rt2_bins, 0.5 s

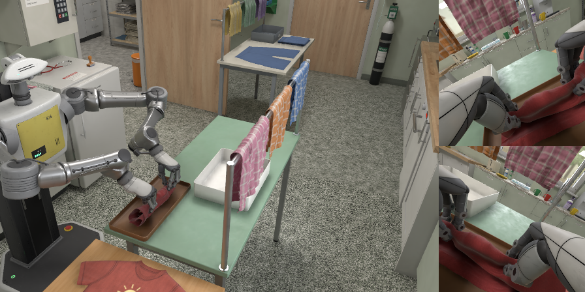R 663 -21 867, 11 17 -98, 99 -1 11, 0, tips 16 36 133, 25 50 134, 4 51 136, -12 57 130. L 662 120 867, 11 -17 -98, -99 -3 -11, 0, tips 16 -38 136, 26 -55 136, 9 -55 136, -11 -53 132. Base. Camera 1341 -991 1847, -33 79 -51, 92 40 4

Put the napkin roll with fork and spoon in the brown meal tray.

0 118 128 121 130 92 122 255 128 128 128 128 128 128 128 128 128 128 128 128 117 128 122 127 92 136 255 128 128 128 128 128 128 128 128 128 128 128 128 128 128 128
